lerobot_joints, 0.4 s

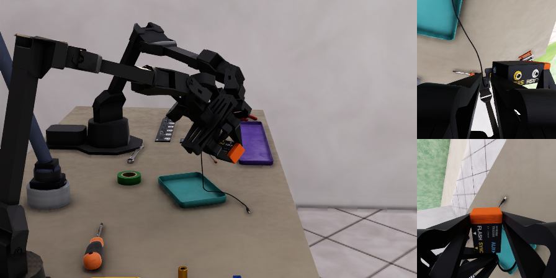R joints 51 14 93 -19 35 -70, 431 -70 159, 53 36 -77, -55 -54 -64, 39. L joints 43 35 65 49 67 -108, 384 -23 155, -27 -70 -66, 74 -59 32, 13. Camera 388 -1291 538, -1 96 -28, 100 1 2
{"right_j1.pos": 51.1, "right_j2.pos": 14.4, "right_j3.pos": 92.8, "right_j4.pos": -18.8, "right_j5.pos": 35.5, "right_j6.pos": -69.6, "right_grip.pos": 60, "left_j1.pos": 42.8, "left_j2.pos": 34.8, "left_j3.pos": 64.9, "left_j4.pos": 48.8, "left_j5.pos": 67.3, "left_j6.pos": -107.9, "left_grip.pos": 19}

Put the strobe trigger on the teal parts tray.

{"right_j1.pos": 51.1, "right_j2.pos": 14.5, "right_j3.pos": 92.7, "right_j4.pos": -18.7, "right_j5.pos": 35.5, "right_j6.pos": -69.6, "right_grip.pos": 45, "left_j1.pos": 40.9, "left_j2.pos": 31.8, "left_j3.pos": 64.7, "left_j4.pos": 45.9, "left_j5.pos": 69.8, "left_j6.pos": -103.3, "left_grip.pos": 37}
